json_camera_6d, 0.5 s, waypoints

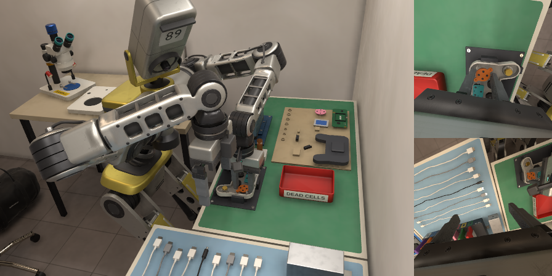R 18 90 760, 9 83 54, 39 -53 75, 110. L 105 138 1052, 9 83 54, -90 -17 40, 34. Base. Camera 738, -9 -83 -54
{"right": {"position": [0.018, 0.090, 0.760], "rotation": [-0.917, -0.145, 0.373, 0.390, -0.533, 0.751], "gripper": 0.110}, "left": {"position": [0.105, 0.138, 1.052], "rotation": [-0.420, 0.526, -0.740, -0.903, -0.165, 0.396], "gripper": 0.034}, "base": [0.000, 0.000, 0.000]}

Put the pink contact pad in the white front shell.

{"right": {"position": [0.018, 0.090, 0.760], "rotation": [-0.917, -0.144, 0.373, 0.389, -0.533, 0.751], "gripper": 0.110}, "left": {"position": [0.107, 0.118, 1.044], "rotation": [-0.425, 0.525, -0.738, -0.901, -0.168, 0.400], "gripper": 0.034}, "base": [0.000, 0.000, 0.000]}
